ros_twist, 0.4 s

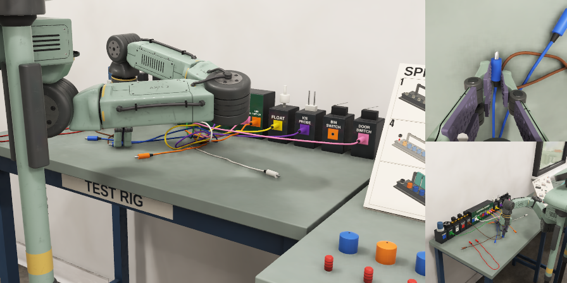R 524 151 22, 3 14 -99, 48 87 14, 11. Base. Camera -339 -953 394, 72 65 -26, 67 -74 1

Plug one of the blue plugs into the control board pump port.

twist: {linear: {x: 0.026, y: 0.005, z: 0.138}, angular: {x: -0.04, y: 0.04, z: -0.89}}
gripper: {position: 0.000}
cmd_vel: {linear: {x: 0.000, y: 0.000}, angular: {z: 0.000}}
